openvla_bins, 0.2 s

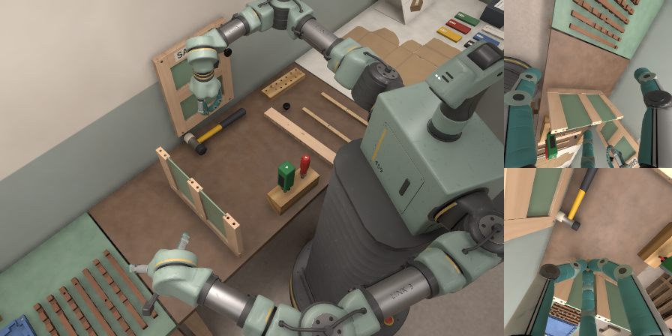R -144 -190 1223, -4 52 86, 68 64 -36, 3, tips 0 -10 146, 8 4 146, -8 5 146. L -205 239 920, -28 19 94, -96 -4 -27, 142, tips 0 82 147, 72 -42 146, -72 -42 146. Base. Camera 1233, -3 -54 -84

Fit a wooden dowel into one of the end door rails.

94 152 114 127 121 116 0 128 128 128 128 128 128 128 128 128 128 128 128 128 128 128 255 128 128 128 128 128 128 128 128 128 128 128 128
